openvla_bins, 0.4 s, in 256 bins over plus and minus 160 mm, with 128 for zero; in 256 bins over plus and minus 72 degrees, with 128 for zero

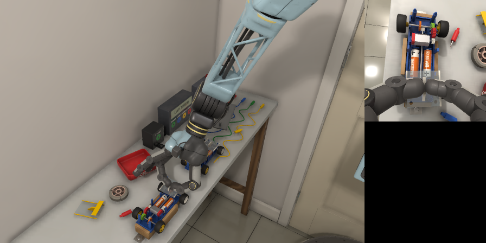R -36 188 872, -40 88 25, -81 -47 35, 0, tips 0 -13 157, 30 99 174, 0 9 161, -30 99 174. Camera 730, 1 -81 -58

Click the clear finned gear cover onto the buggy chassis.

128 130 129 123 133 128 0 128 128 128 128 131 127 128 128 128 128 130 127
